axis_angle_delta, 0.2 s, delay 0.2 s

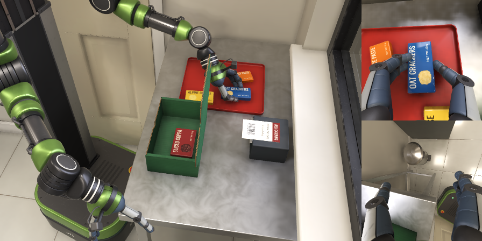R 527 -386 66, 33 -11 -94, -84 -48 -24, 126, tips 0 -75 146, 12 74 147, -12 74 147. L 588 256 24, 60 27 -75, 26 -96 -14, 44, tips 0 30 144, 12 -27 145, -12 -35 147. Base. Camera 860 -677 985, -31 57 -76, 89 46 -1

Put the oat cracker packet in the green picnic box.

right position: 0.0 0.0 0.0; rotation: -0.79 0.61 -0.01 0.1; index: 0.0 0.0 0.0; middle: 0.0 0.0 0.0
left position: -1.4 -0.2 2.6; gripper: 2.6; thumb: 0.0 -0.9 -0.2; index: 0.0 0.4 0.0; middle: 0.0 1.4 -0.2
base: 0.0 0.0 0.0
